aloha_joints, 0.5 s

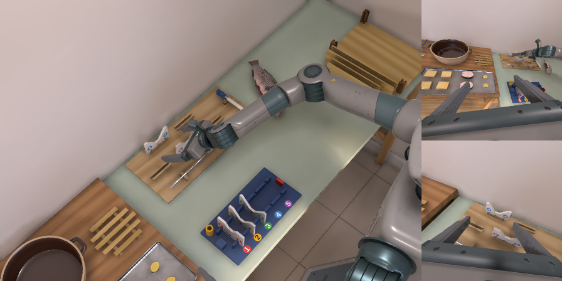R joints 74 16 -90 83 -151 64 74, 825 -8 118, 74 8 -67, 11 -99 1, 124. L joints -10 53 48 136 -93 85 22, 456 444 311, 71 -37 -60, -19 -92 35, 128. Torso joints 763. Base. Camera 158 713 1619, 32 -45 -84, -84 -54 -3
[-0.180, 0.917, 0.842, 2.368, -1.630, 1.490, 0.383, 1.00, 1.288, 0.279, -1.571, 1.440, -2.635, 1.126, 1.294, 0.97, 0.763, 0.000, 0.000, 0.000]

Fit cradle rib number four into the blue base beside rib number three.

[-0.178, 0.921, 0.844, 2.371, -1.627, 1.491, 0.389, 1.00, 1.310, 0.066, -1.553, 1.002, -2.628, 1.155, 1.375, 0.97, 0.761, 0.000, 0.000, 0.000]
